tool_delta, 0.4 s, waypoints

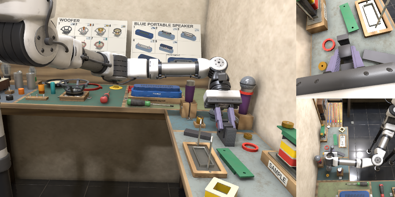R 258 283 680, 3 70 -71, -100 2 -2, 28. Base. Camera 329, 1 29 96, 100 -5 0

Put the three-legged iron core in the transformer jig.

R519500483500500500473 B500500500
